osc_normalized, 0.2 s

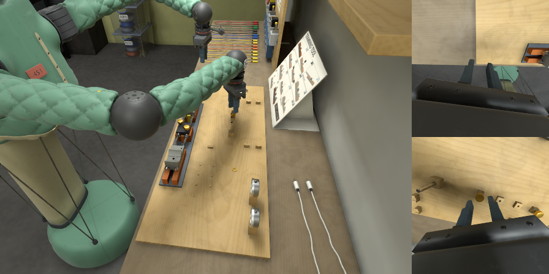R 828 160 74, 0 0 -100, -52 86 -1, 34. L 661 430 162, 0 0 -100, -20 -98 0, 28. Base. Camera 866 -744 720, -13 73 -67, 99 15 -3

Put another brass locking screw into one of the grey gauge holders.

[0.001, -0.005, 0.001, 0.000, 0.000, 0.000, 0.38, 0.001, -0.007, 0.003, 0.000, 0.000, 0.000, 0.49, 0.000, 0.000, 0.000]
